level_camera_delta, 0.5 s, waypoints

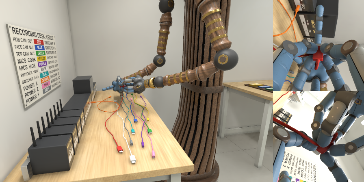R -128 269 1180, 14 -11 -98, -11 -99 10, 16, tips 0 -16 162, 116 0 177, -1 19 161, -124 0 174. L -106 265 1182, -91 16 39, -38 -69 -61, 20, tips 0 19 179, 18 2 178, 0 -21 179, -20 1 179. Base. Camera 436, -1 25 97, 100 3 0

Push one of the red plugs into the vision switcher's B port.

R501500499500500500486t500504497i501500499m502492495r495500496 L499499497500500500484t500493497i491498496m500513494r511499495
